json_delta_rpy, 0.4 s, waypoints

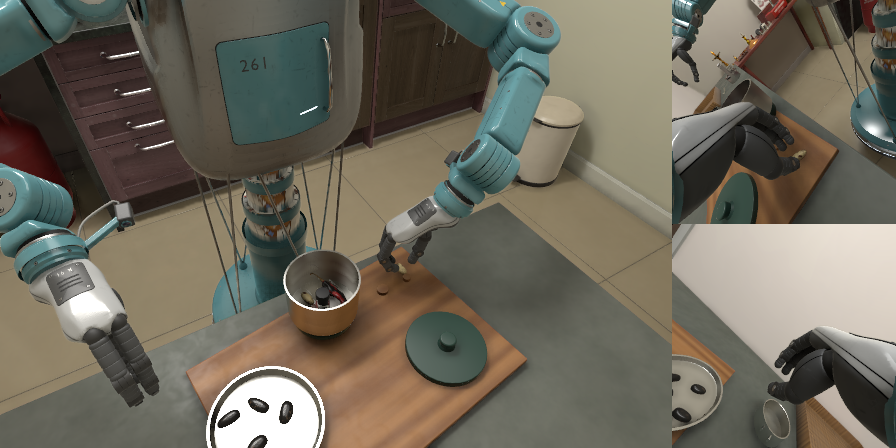R 534 -336 194, 48 9 -87, 86 15 49, 23, tips 15 28 124, 23 66 125, 6 66 126. L 428 88 44, -1 0 -100, 18 98 0, 20, tips 15 -30 124, 24 -64 125, 7 -65 126. Base. Camera 818 -258 633, -62 34 -70, 47 88 0

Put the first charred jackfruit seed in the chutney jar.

{"right": {"position": {"x": 0.1, "y": -0.1, "z": 0.0}, "rotation": {"roll": -0.1, "pitch": 0.0, "yaw": 0.1}, "grip": 0.23, "thumb": {"thumb_x": 0.2, "thumb_y": 0.3, "thumb_z": 0.0}, "index": {"index_x": 0.0, "index_y": 0.1, "index_z": 0.0}, "middle": {"middle_x": 0.0, "middle_y": -0.3, "middle_z": 0.0}}, "left": {"position": {"x": -1.4, "y": 0.3, "z": -18.4}, "rotation": {"roll": 0.0, "pitch": 0.0, "yaw": -1.2}, "grip": 0.09, "thumb": {"thumb_x": 0.0, "thumb_y": -6.0, "thumb_z": 0.0}, "index": {"index_x": 0.0, "index_y": 5.0, "index_z": 0.0}, "middle": {"middle_x": 0.0, "middle_y": 6.0, "middle_z": -1.0}}}
